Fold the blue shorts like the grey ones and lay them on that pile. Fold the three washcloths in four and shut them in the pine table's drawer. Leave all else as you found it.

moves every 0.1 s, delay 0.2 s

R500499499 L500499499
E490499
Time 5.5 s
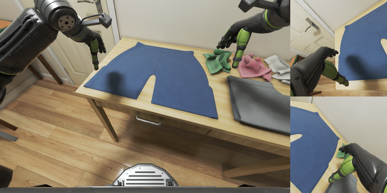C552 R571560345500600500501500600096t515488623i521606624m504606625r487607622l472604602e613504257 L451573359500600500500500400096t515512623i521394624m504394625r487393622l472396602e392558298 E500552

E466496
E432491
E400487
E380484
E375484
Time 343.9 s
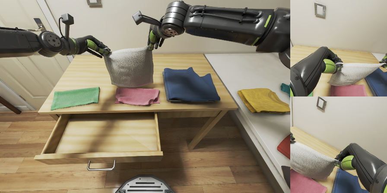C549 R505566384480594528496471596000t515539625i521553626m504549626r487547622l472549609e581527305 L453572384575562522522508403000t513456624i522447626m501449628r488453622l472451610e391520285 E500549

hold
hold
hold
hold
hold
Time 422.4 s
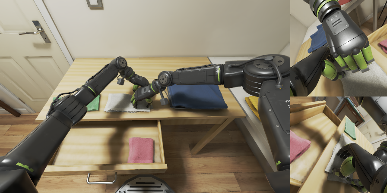C549 R494632348497600507400497499048t515516624i521578625m504578625r488579622l472581609e576551312 L494632368503600493400503499048t515484624i521422625m504422625r488421622l472420609e434585308 E500549

hold
R500501499 L500501499
R500502499 L500502499
R500503499 L500503498
R500503499 L500503498
L500504499
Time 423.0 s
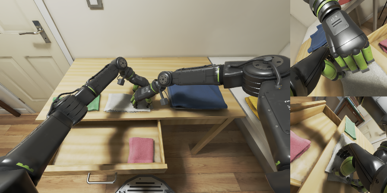C549 R494632349497600507400497499048t515515625i521578625m504578625r488579622l472581609e576551312 L494632368503600493400503499048t515485624i521422625m504422625r488421622l472420609e434585309 E500549

R500503499
Rt500500499 Lm500499501
R500503499 Li501500500
L500504498
hold
Li500499500
hold
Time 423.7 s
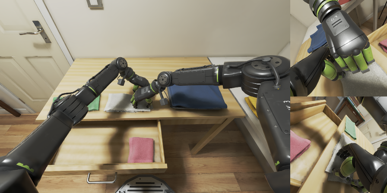C549 R494633349498600507400498499048t515515624i521578625m504578625r488579622l472581609e576552312 L494633369503600493400503499048t515485624i521422625m504422625r488421622l472420609e435585309 E500549

Rt500505500i500495500m500496500r500495500l500495500 Lt500495500i500505500m500504501r500505500l500504500
R500503499 Lm500505500
Ri500495500m500496500r500495500l500495500 Lm500505500r500505500l500504500
Ri500495500m500496500r500495500l500495500 L500504498t500495500i500505500m500506500r500505500l500504500
Ri500495500m500496500r500495500l500495500 Li500505500r500505500l500504500
Rt500504501i500495500m500496501r500495500l500495500 Lt500495500i500505500m500505500r500505500l500504500
Rt500499501i500495500m500496501r500494500l500495500 Lt500494500i500505500m500505500r500505500l500505500
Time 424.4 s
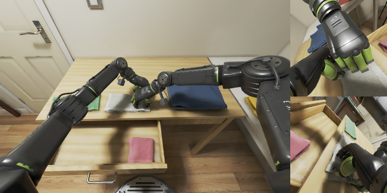C549 R494633349497600507400497500041t515517624i521573625m504572625r488572622l472573609e576552313 L494633369503600493400503499039t515483625i521428625m504428625r488429622l472426609e435585309 E500549

R500504499i500494500m500495500r500494500l500495500 Li500505500m500505500r500505500l500505500
R500504499i500494500m500494500r500494500l500495500 Lt500494500i500505500m500505500r500505500l500505500
Ri500494500m500494500r500494500l500495500 Lt500493500i500505500m500505500r500505500l500505500
Ri500494500m500494500r500494500l500494500 Lt500493500i500506500m500505500r500505500l500506500
Ri500493500m500494500r500494500l500494500 Lt500492499i500506500m500505500r500505500l500506500
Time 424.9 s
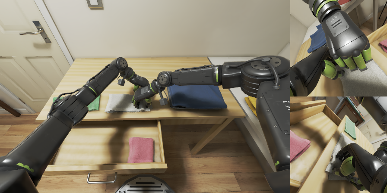C549 R494633349497600507400497500035t515516625i521566626m504566626r488564622l472566609e576552313 L494632369503600493400503499029t515479625i521434626m504435625r488436622l472432609e435585309 E500549

Ri500493500m500494500r500494500l501494500 Lt500492499i500506499m500505500r500505500l500506500
R501503498i500493500m500494500r500494500l501494500 Lt500492499i500507499m500505500r500505500l500506500
Ri500492499m500494499r500494500l500494500 Lm500505500r500506500l501506500
R501504499i500492499m500494499r500494499l500495500 Lt500494500i499505500m500505500r500506500l501506500
Ri500493499m500494500r500495499l500494500 Lt500494500i499505500m500505500r500506500l500506500
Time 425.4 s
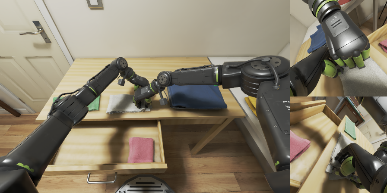C549 R494633349497600507400497499026t514516625i521557626m504557626r488554622l473557609e576552313 L494633369503600493400503499014t515471625i522442625m504442625r488444622l472442609e435585309 E500549

Ri500494499m500495500 Lt500498500i500506500m500505500r500506499l500506500
Rm500494500 Lt500498499i500507499m500506500
Rt501515498i499495498m500498498 Li500508498m500506500
Rt503530493i498488495m501495496 Lt500488498m500502499
Rt505541487i498482491m501492495 Lt502474492i498512495m500505497r500501500
